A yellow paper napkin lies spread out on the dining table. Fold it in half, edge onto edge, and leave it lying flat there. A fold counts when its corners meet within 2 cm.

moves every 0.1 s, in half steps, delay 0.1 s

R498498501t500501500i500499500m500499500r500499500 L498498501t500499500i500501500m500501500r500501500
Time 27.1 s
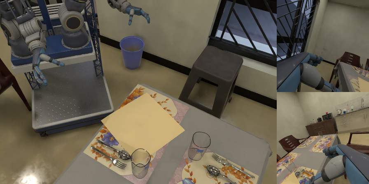C551 R425665407581542459452507412080t513490603i518589604m503590605r489590602e362589494 L507686525518531407403520488081t513510603i518411604m503411605r489410602e462603544

R511504503495492508500t500512501i500488501m500488500r500488500 L506502480505508492500t500489501i500512501m500512500r500512500
R528512504486478520500t500512501i500486501 L518506449511518479500t500488501i500514501r500512500
R548520506480466529500t500514500i500487500m500488500r500489500 L530510419516528469500t500486500i500513500m500512500r500511500
R562526509476460531500t500512500i500489500m500488500r500489500 L534512402520534464500t500488500i500511500m500512500r500512500
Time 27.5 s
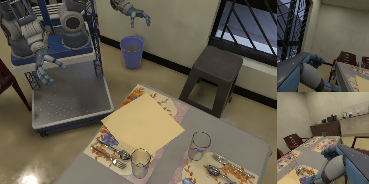C551 R430667408581548465462497408064t513501605i518576605m503579605r489579602e364590492 L510687517512535407405530498065t513500605i518424605m503421605r489421602e464604542

R573528512475454532500t500513500i500488500m500488500r500488500 L536516394521538462500t500487500i500512500m500512500r500512500
R579530515476452533500t500506500i500495500m500489500r500488500 L537518391518538461500t500494500i500505500m500511500r500512500
R580532517475452532500t500504500i500495500m500495500r500495500 L536518389517538462500t500495500i500505500m500505500r500505500
R581534519474450530500t500503500m500496500r500496500 L534518390517538462500t500497500m500504500r500503500
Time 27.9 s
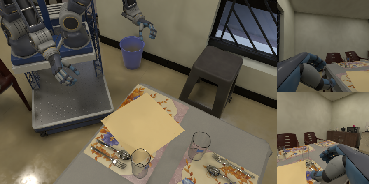C551 R446674411576562482498474404040t513513604i518565605m503565605r490565602e373592486 L518691494498547412420553530040t513487604i518435605m503435605r489435602e473608533

R582534520474448527500t500499500i500499500m500499500 L535518388517538462500t500497500
R583536522474450527500t500508499i500495499m500496499 L536514382514538461500t500493499i500504499m500503499
R583540522473450525500t500501500i500499500m500499500 L537512380512536462500t499500500i500501500m500501500r500501500
R582540523472448524500t500508499i500495499m500497499 L538510381512534462500t500500501m500499500
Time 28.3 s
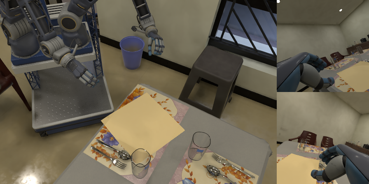C551 R464683416566575495539460417032t513517604i518561605m503562605r490563602e383598478 L526695469489559420450566556031t513482604i518439605m503438605r490436602e481615522

R579542522471448522500t500499500i500502500m500501500 L538510381513534459500t500502500m500499500
R578544521470450523500e554540470 L538512381512534458500i500499500
R577546519467452522500 L537514380512532458500
R574546518465452519500 L536514382512530458500
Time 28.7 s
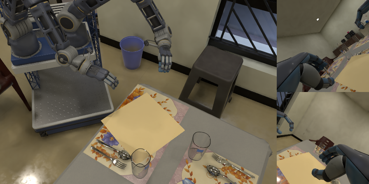C551 R481693420553585500573454449032t513517604i518562605m503562605r490563602e394605470 L535699444489570430488569571034t512484604i518438605m503438605r490437602e487623508

R571546518464450517500 L536514382513530455500
R570546516464452517500 L539516383513530452500
R568546513463454516500 L536520389512528451500
R566546512460454515500 L533526400511526449500
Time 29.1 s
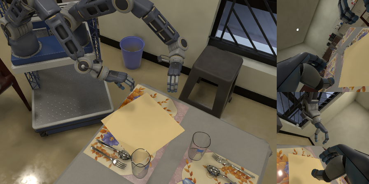C551 R496704424542590493590457491033t513517604i518563605m503562605r490563602e405616464 L544703418499579439527559576034t512484604i518437605m503438605r490437602e491635493

R564546513457456514500 L530530410511526449500
R560546515457456514500 L524530416511526449500
R560544518455458515500e555558514 L516536425508524448500
R556540520455458515500e554556524 L506544440508524448500
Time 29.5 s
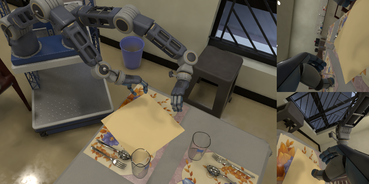C551 R510714426538590478590471534033t513517604i518563605m503562605r490563602e416628462 L551711399518582445560535572034t512484604i518437605m503438605r490437602e493652480

R548532522462464514500 L497546460510524454500
R536522518468472510500 L492540475509520464500
R523512514480482505500 L492528486505512478500
R509504506490492503500 L495510496501504490500
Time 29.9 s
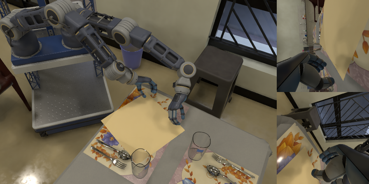C551 R520721430537585463579491560033t513517604i518563605m503562605r490563602e425638467 L551721391533578446578510562034t512484604i518437605m503438605r490437602e491664472

hold
hold
hold
hold
L497496502
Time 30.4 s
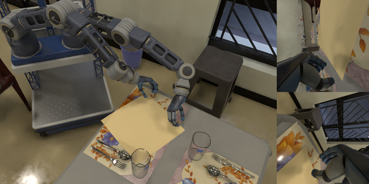C551 R520721430537585462578493562033t513517604i518563605m503562605r490563602e427639468 L551721391534577446579508561034t512484604i518437605m503438605r490437602e491663471

R497496502 L497494502
L497494502
R497496502
hold
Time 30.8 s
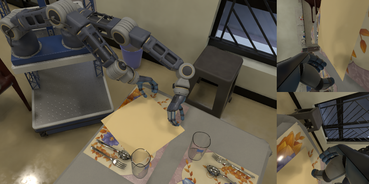C551 R520721430537585462578493562033t513517604i518563605m503562605r490563602e427639468 L551721391534577446578508561034t512484604i518437605m503438605r490437602e491663471

hold
R492524498 L490522499
R486546497500502500500 L484546496500502500500
R488546496 L486546497
R496528500 L495528499
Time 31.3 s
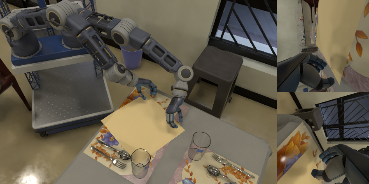C551 R518726429537585462579493561033t513517604i518563605m503562605r490563602e427641467 L549726390534577446579508561034t512484604i518437605m503438605r490437602e491664471

R498518501 L498516501
R498512501 L498510501
hold
hold
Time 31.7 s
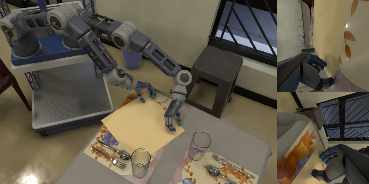C551 R518730429537585462579493561033t512517604i517562605m503562605r490563602e427643466 L549730390534577446579508561034t512484604i517437605m503438605r490437602e491667470

Rt501499501 Lt501500501
Rt502499501i501500501
hold
Lt502499500i501501500
Rt502502500i500497500m500498500r500497500 Lt502497500i501502500m500502500r500503500
R497506499t501505500i500494500m500496500r500494500 Lt501494500i500505500m500504500r500505500
R493504497m500496500 L495504499m500504500r500505500
R492502495t501505500i500493500m500496501r500494500 L492502498t501495500i500505500m500504500r500505500
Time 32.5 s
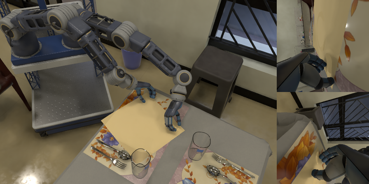C551 R518730429537585462579493561031t512517605i517561606m503560605r490560602e427643466 L549730390534577446579508561031t512482605i518438605m503440605r490440602e491667470

R491502496t501505500i500492499m500496500r500494500 L492502498t501494500i500505500m500504500r500505500
R491502496500500500500t501505500i501492499m500495500r500494500 L493502497i501505500m500504500r500505500
R491502496t501505500i501492499m500495500r500494500 L493502497t501495500i501505500m500504500r500505500
R491502496t500505500m500495500r500494500 L493502497t501494500i501505500m500504500r500505500
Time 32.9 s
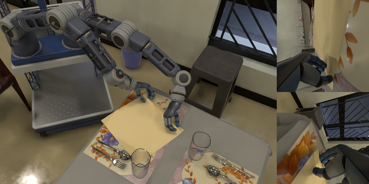C551 R517730428537585462579493561020t512523605i517556606m503555605r490552602e427643465 L547730389534577446579508561020t512477605i517443605m504445605r490446602e491666470

R491504496t500505500i500493500m500495500r500494500 L493504497t501494500i500505500m500504500r500506500
R491504496t500505500i500498500m500495500r500494500 L492504498t501494500i500505500m500504500r500506500
R491504496t500505500i500499499m500495500r500494500 L492504498t500494500i500505500m500505500r500506500
R490504495t500505500m500495500r500494499 L493504497t500494500i500505500m500505500r500506500
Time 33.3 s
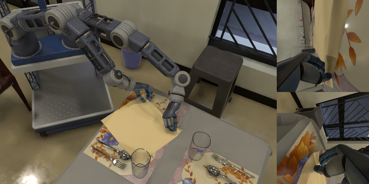C551 R516730428538585462579492561009t513529605i517553607m503549605r489545603e426642464 L546730388534577446579508561008t513470605i517449605m504450605r490453603e490665469

R490504495t500505500m500494500r500495499 L493504497t500494500i500505500m500505500r500506500
Rt500506500m500494500 L495504499t500494499i501505500m500505500r500505499
R493504497t500506500m500494500 Lt500493499i501505500m500505500
Rt500506499 Lt500496499i500502500m500505500
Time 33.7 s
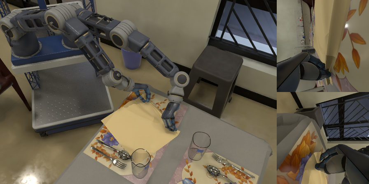C551 R515730427538585462579492561001t513535605i517555606m503542606r489539602e426642464 L545730387534577446579508561000t513466606i517454606m504456605r489460602e490665469

Rt501509497i500493498m500497498r500502500 Li500500499m500505500r500501500
Rt502519492i500485496m501493496r500500501 Lt500485496i499508497m500503499
Rt502526488i499481494m501491495 Lt502474491i499513495m500505497
Rr500499500 Lt504465485i498518492m501507496
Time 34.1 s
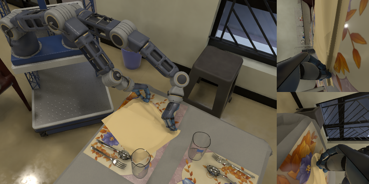C551 R515730427538585462579492561000t514542603i517553605m503538605r489539602e426642463 L545730387534577446579508561000t513468606i517457606m503460606r489462602e489664469

Lt504466484m501507496
hold
Rt502520489 L497506502
hold
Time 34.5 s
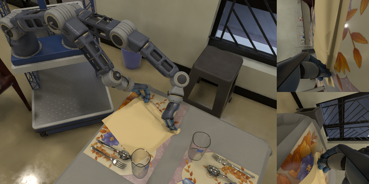C551 R515730427537585462579492561000t514545603i516553606m505536604r489538602e425642463 L545730387534577446579508561000t514467606i519457606m505463604r489462602e489665469

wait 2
R497494499 L497498502
R493484497 L494486501
R489466493 L488466496
R483452491 L485452490
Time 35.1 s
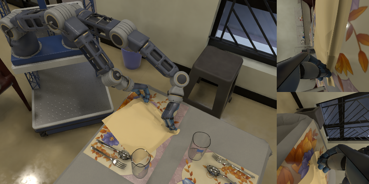C551 R514729426537585462579493561000t515548602i516551606m505535604r489538602e425641464 L545729387534577446579508561000t514466606i519457606m505463604r489462602e489663469

R487466494 L487464494
hold
R498498501
Rt500501498i501490497m499504501r500504500
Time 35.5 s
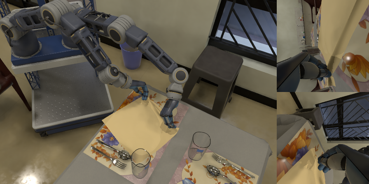C551 R512723425537585462579493561000t514548602i516553606m504534603r489538602e423637464 L543723386534577446579508561000t514466606i519457606m505463604r489462602e487658468

hold
Rt502514491i500483494m500501499
Rt500507495i500489496m500502500
R498498501t499498500i500495499m500504502
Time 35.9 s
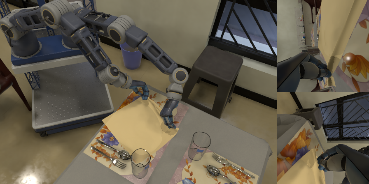C551 R512723425537585462579493561000t514547601i518551606m504536602r489542602e423637464 L543723386534577446579508561000t514466606i519457606m505463604r489462602e487658468

Rt499493502i500498500m499505503
hold
hold
Ri499498499m500503501
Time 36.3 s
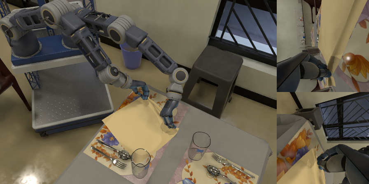C551 R512723425537585462579493561000t514543602i519551606m504537603r489542602e423637464 L543723386534577446579508561000t514466606i519457606m505463604r489462602e487658468

hold
hold
Ri500498499
hold
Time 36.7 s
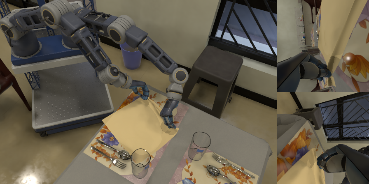C551 R512723425537585462579493561000t514542602i518551606m504539603r489542602e423637464 L543723386534577446579508561000t514466606i519457606m505463604r489462602e487658468

hold
hold
hold
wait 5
R504496500498500501500t499497501m500503501r500501500 L496494498
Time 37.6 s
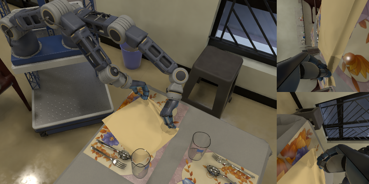C551 R512723425537585462579493561000t514542602i518550606m504539603r489542602e423637464 L543723386534577446579508561000t514466606i519457606m505463604r489462602e487658468

R511494498496500505500t499490502i500502500m500509502r500507501 L493490497
R513494499496500505500t498480502i500508500m499518502r500513501 L493486497
R513494499496500505500t498476502i500511500m500520501r500515500 L493486497
R513494499496500505500t499483501i499509500 L492488498
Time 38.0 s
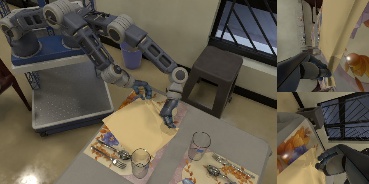C551 R515722424534585460579497561011t513530604i518555606m503551605r489551603e425638466 L542721385534577446579508561000t514466606i519457606m505463604r489462602e487657468

R513494499496500505500m500507500r500508499 L492490498
R513494499496500505500 L493488497
R513494499496500505500 L493488497
R512494500496500505500 L495488499
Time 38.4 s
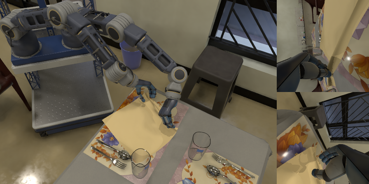C551 R518722423531585458579502561031t512517604i517562606m503561605r489561602e427641468 L541719384534577446579508561000t514466606i519457606m505463604r489462602e486655468

R512494500496500505500 L495488499
hold
hold
R498496501
